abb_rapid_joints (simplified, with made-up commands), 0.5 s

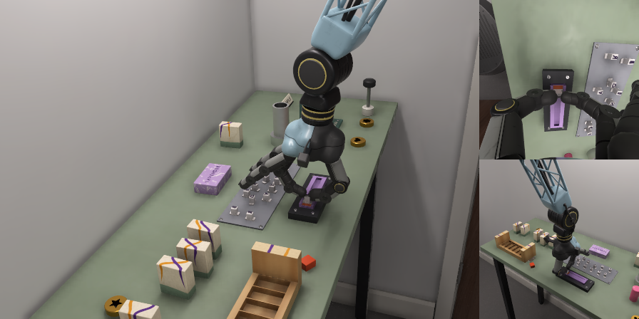R joints 28 33 1 121 1 20 -12, 581 -256 35, 10 -3 -99, 96 -26 11, 5, tips 0 -15 158, 30 126 155, 0 13 160, -30 126 155. Torso joints 520. Camera 563 624 606, 15 -87 -48, -99 -13 -7
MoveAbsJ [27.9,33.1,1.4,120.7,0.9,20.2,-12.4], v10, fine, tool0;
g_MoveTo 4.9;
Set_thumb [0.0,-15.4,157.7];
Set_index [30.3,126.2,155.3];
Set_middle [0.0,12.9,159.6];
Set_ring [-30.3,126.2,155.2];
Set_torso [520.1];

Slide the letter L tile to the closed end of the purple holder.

MoveAbsJ [33.5,33.9,2.4,119.0,0.5,21.2,-16.9], v100, fine, tool0;
g_MoveTo 0.5;
Set_thumb [0.0,-10.4,154.8];
Set_index [30.3,126.5,155.0];
Set_middle [0.0,4.9,155.7];
Set_ring [-30.3,126.5,155.0];
